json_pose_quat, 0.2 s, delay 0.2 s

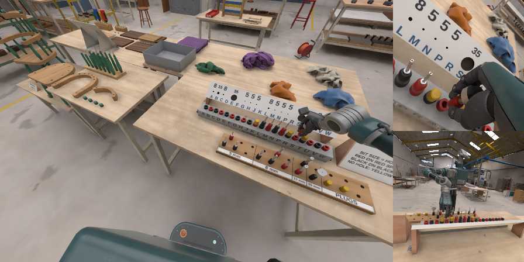R 603 -376 111, 1 0 -100, 97 -24 1, 10, tips 14 32 124, 24 55 125, 5 58 125, -10 43 56, -22 42 51. Base. Camera 127 11 614, 59 14 -79, 22 -98 0
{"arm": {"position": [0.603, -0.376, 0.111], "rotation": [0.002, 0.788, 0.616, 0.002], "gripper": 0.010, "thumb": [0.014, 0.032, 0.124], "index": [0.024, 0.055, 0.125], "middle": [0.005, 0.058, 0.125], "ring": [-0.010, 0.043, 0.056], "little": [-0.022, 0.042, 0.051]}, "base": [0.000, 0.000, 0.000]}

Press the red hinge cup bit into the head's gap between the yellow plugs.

{"arm": {"position": [0.606, -0.376, 0.109], "rotation": [0.005, 0.792, 0.611, 0.001], "gripper": 0.000, "thumb": [0.017, 0.052, 0.117], "index": [0.022, 0.044, 0.121], "middle": [0.006, 0.049, 0.121], "ring": [-0.011, 0.042, 0.056], "little": [-0.021, 0.041, 0.051]}}
